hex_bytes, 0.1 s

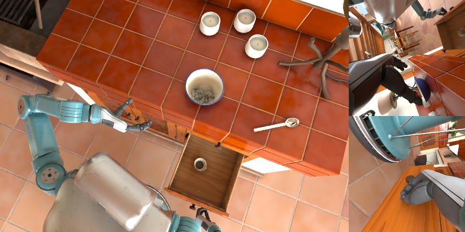R 152 1487 -135, 21 83 52, -93 -1 37, 0, tips 15 41 124, 21 51 126, 4 49 125. L -133 882 251, 71 42 56, -62 0 78, 95, tips 15 8 124, 21 -102 126, 5 -102 126. Camera 1857, -1 97 26, 100 1 0

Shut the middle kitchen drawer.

7967FA84980A7E87F7FFF7F47F97FF800800800800800800800800800800800800022800800800800800800800800800
